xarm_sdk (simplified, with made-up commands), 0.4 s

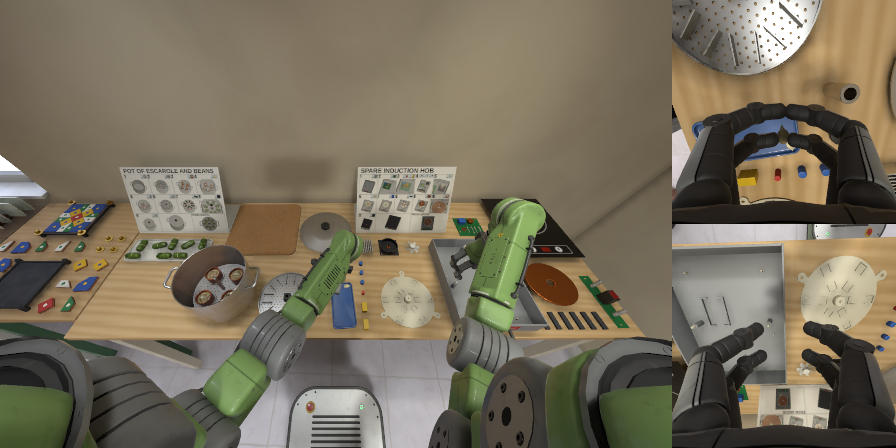R 455 -412 202, 0 0 -100, 0 100 0, 43, tips 18 -30 146, 18 30 146, -18 30 146, -18 -30 146. L 489 16 56, 3 19 -98, 99 -12 1, 0, tips 18 8 130, 18 -5 131, -18 -13 131, -18 12 131. Base. Head 0 49. Camera 111 -2 831, 65 0 -76, 0 -100 0
right.set_servo_cartesian([454.6, -412.4, 202.2, 179.9, 0.0, -180.0])
right.set_gripper_position(291)
right.move_thumb(18.4, -29.7, 146.3)
right.move_index(18.4, 29.5, 146.4)
right.move_middle(-18.4, 29.5, 146.4)
right.move_ring(-18.4, -29.6, 146.4)
left.set_servo_cartesian([489.0, 16.1, 55.7, 179.6, -11.0, 83.1])
left.set_gripper_position(0)
left.move_thumb(18.2, 7.5, 130.4)
left.move_index(18.4, -5.2, 130.7)
left.move_middle(-18.4, -13.0, 130.8)
left.move_ring(-18.4, 12.1, 131.1)
base.move(0.0, 0.0, 0.0)
head.move(0.1, 49.3)

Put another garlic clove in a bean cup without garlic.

right.set_servo_cartesian([455.0, -412.6, 202.0, 180.0, 0.0, -180.0])
right.set_gripper_position(294)
right.move_thumb(18.4, -29.9, 146.3)
right.move_index(18.4, 30.4, 146.2)
right.move_middle(-18.4, 30.4, 146.2)
right.move_ring(-18.4, -29.5, 146.3)
left.set_servo_cartesian([489.7, 15.7, 62.2, 179.8, -11.1, 83.1])
left.move_thumb(18.2, 5.7, 129.4)
left.move_index(18.4, -2.4, 128.6)
left.move_middle(-18.4, -9.0, 128.6)
left.move_ring(-18.4, 8.4, 129.5)
base.move(0.1, 0.2, 0.0)
head.move(-0.1, 49.3)
